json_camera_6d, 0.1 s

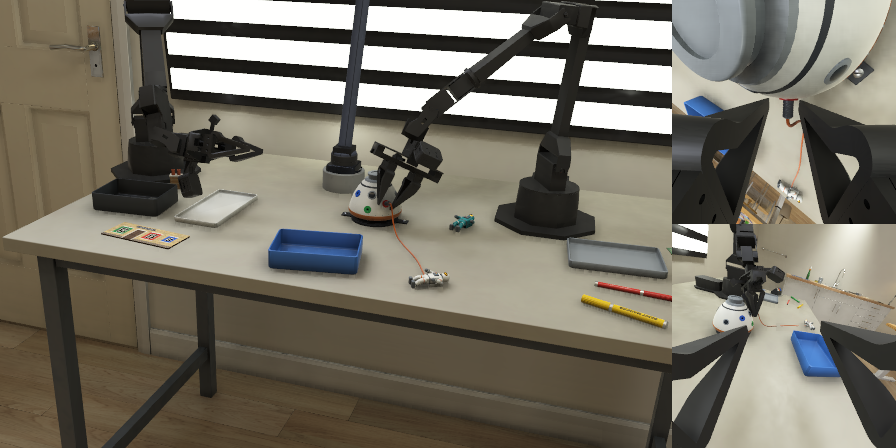R -170 -145 1452, 95 17 -27, -27 2 -96, 66. L 104 -44 1479, -42 90 14, 88 36 31, 27. Camera 542, 3 -93 -36
{"right": {"position": [-0.170, -0.145, 1.452], "rotation": [0.160, -0.985, -0.067, -0.273, 0.021, -0.962], "gripper": 0.066}, "left": {"position": [0.104, -0.044, 1.479], "rotation": [-0.227, -0.255, 0.940, 0.879, 0.363, 0.310], "gripper": 0.027}}

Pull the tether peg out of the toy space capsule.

{"right": {"position": [-0.170, -0.145, 1.452], "rotation": [0.158, -0.985, -0.067, -0.273, 0.021, -0.962], "gripper": 0.066}, "left": {"position": [0.103, -0.044, 1.479], "rotation": [-0.226, -0.256, 0.940, 0.876, 0.368, 0.311], "gripper": 0.027}}
